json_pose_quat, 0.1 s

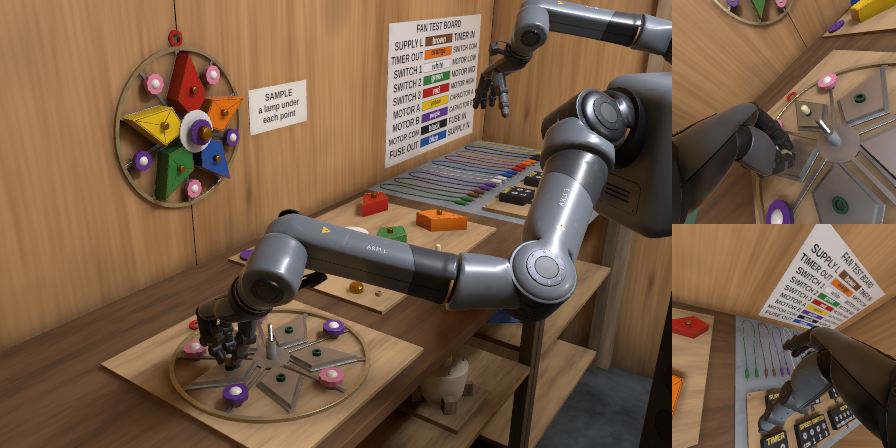R 604 54 283, 0 0 -100, 100 0 0, 96, tips 17 -13 122, 29 106 123, 6 107 125, -18 107 121. L 78 792 44, 6 7 -100, -87 -49 -9, 4, tips 17 -35 124, 24 -56 125, 6 -57 124, -13 -42 57. Base. Camera -774 894 586, 89 -28 -36, -30 -95 0
{"right": {"position": [0.604, 0.054, 0.283], "rotation": [0.000, 0.707, 0.707, 0.000], "gripper": 0.096, "thumb": [0.017, -0.013, 0.122], "index": [0.029, 0.106, 0.123], "middle": [0.006, 0.107, 0.125], "ring": [-0.018, 0.107, 0.121]}, "left": {"position": [0.078, 0.792, 0.044], "rotation": [0.045, -0.863, 0.502, -0.011], "gripper": 0.004, "thumb": [0.017, -0.035, 0.124], "index": [0.024, -0.056, 0.125], "middle": [0.006, -0.057, 0.124], "ring": [-0.013, -0.042, 0.057]}, "base": [0.000, 0.000, 0.000]}

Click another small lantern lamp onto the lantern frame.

{"right": {"position": [0.604, 0.053, 0.283]}, "left": {"position": [0.078, 0.792, 0.042], "gripper": 0.000, "thumb": [0.019, -0.052, 0.118], "index": [0.023, -0.048, 0.122], "middle": [0.006, -0.050, 0.121], "ring": [-0.013, -0.041, 0.057]}}
